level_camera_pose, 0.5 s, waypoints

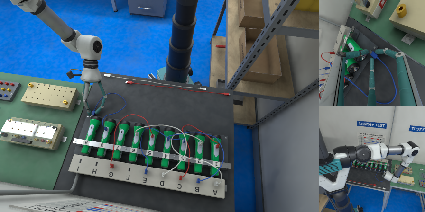R -309 768 325, -10 69 -72, 9 72 68, 25, tips 0 -19 200, 16 9 200, -16 9 199. Base. Camera 1594, 0 91 42, 100 0 0
R423692331490569428509572568025t500500500i500500500m500500500 B500500500

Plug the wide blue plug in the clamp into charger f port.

R423694331490569429509572569018t500504500i496498500m503499500
